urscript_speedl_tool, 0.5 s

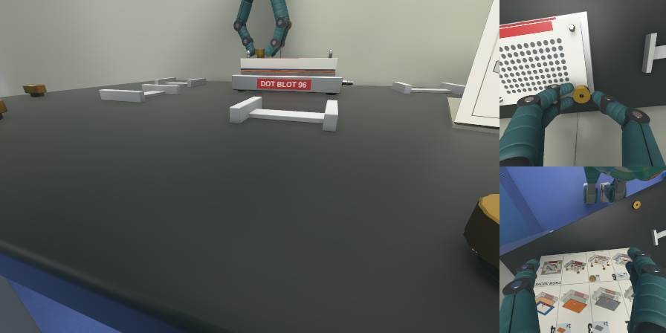R 289 -205 -15, 0 100 0, -77 0 64, 126, tips 0 -75 146, 12 74 147, -12 74 147. L 23 -24 532, 0 100 1, -88 -1 47, 27, tips 0 22 145, 12 -22 147, -12 -21 147. Base. Head 40 25. Camera 51, 0 42 91, 100 0 0

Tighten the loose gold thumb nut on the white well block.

speedl(in_tool([0.000, 0.000, 0.000, 0.00, 0.00, 0.00]), a=5) # right
rq_move(0) # right
set_thumb([0.000, 0.000, 0.000]) # right
set_index([0.000, 0.000, 0.000]) # right
set_middle([0.000, 0.000, 0.000]) # right
speedl(in_tool([0.003, 0.000, 0.000, -0.01, 0.01, -1.20]), a=5) # left
rq_move(250) # left
set_thumb([0.000, -0.011, -0.004]) # left
set_index([0.000, 0.009, -0.003]) # left
set_middle([0.000, 0.008, -0.002]) # left
set_base([0.000, 0.000, 0.000])
set_head([0.00, 0.00])
